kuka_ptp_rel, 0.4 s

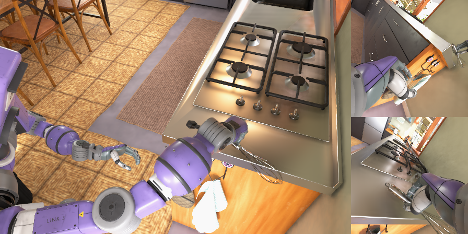R joints 135 24 -82 42 93 -55 -5, 784 -149 972, 17 12 -98, 90 39 21, 14, tips 16 30 124, 21 60 125, 4 59 125, -13 59 121. L joints 39 43 -46 126 -32 -35 150, 480 37 742, 44 -87 -22, -88 -47 7, 35, tips 15 -22 124, 21 -72 125, 4 -72 126, -12 -72 122. Torso joints 258. Camera 413 -562 1650, 27 62 -74, 92 -40 0

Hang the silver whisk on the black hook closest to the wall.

R: PTP_REL {A1 2.22, A2 4.93, A3 -0.97, A4 6.94, A5 -1.22, A6 -6.27, A7 19.46}
R: GRIP(0.2)
L: PTP_REL {A1 -0.08, A2 0.00, A3 0.02, A4 0.05, A5 -0.07, A6 0.01, A7 0.01}
L: GRIP(35.0)
